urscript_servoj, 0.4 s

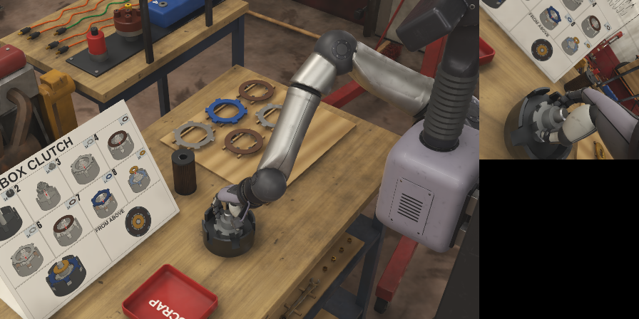R joints 119 -14 57 103 76 67 -51, 408 159 904, 3 0 -100, 99 -14 3, 43, tips 13 11 105, 20 66 105, 5 67 105, -8 34 54. Torso joints 773. Base. Camera -187 890 1938, 45 -59 -67, -79 -61 0
servoj([2.0846, -0.2441, 0.9921, 1.7962, 1.3201, 1.1607, -0.8870])
rq_move(120)
set_thumb([0.013, 0.011, 0.105])
set_index([0.020, 0.066, 0.105])
set_middle([0.005, 0.067, 0.105])
set_ring([-0.008, 0.034, 0.054])
set_torso([0.773])
set_base([0.000, 0.000, 0.0000])

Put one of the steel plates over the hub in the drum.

servoj([2.1507, -0.1966, 1.0573, 1.8151, 1.3876, 1.1897, -0.9549])
rq_move(119)
set_ring([-0.008, 0.034, 0.055])
